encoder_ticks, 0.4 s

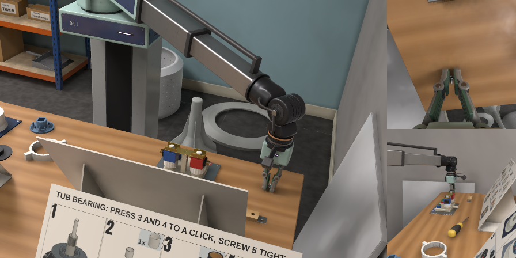R joints -55 82 230 230 -2 -81 -118, 580 747 16, 5 -1 -100, -12 -99 0, 8. Torso joints 663. Base. Camera 1582 765 752, -83 -20 -51, -28 96 8
1419,2979,230,230,2021,1131,709,8,663,0,0,2048

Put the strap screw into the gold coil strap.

1419,3020,226,226,2018,1094,707,0,663,0,0,2048
